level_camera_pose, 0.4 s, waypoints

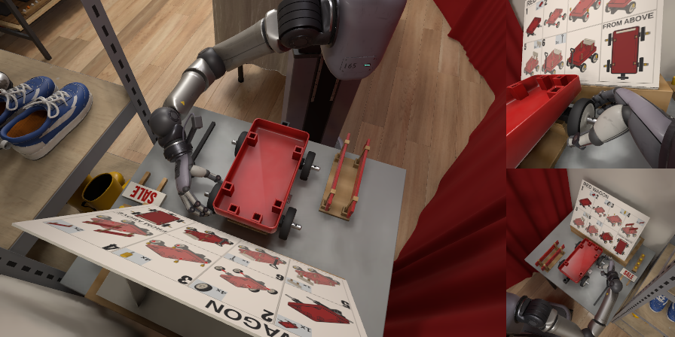R -89 600 287, 79 53 -30, -35 0 -94, 65, tips 13 1 105, 18 78 106, 3 79 105, -10 74 102. Base. Camera 653, 0 86 51, 100 0 0
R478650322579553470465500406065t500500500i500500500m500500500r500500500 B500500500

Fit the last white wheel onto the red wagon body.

R478650322579553470465500406072t500496500i500504500m500504500r500504500
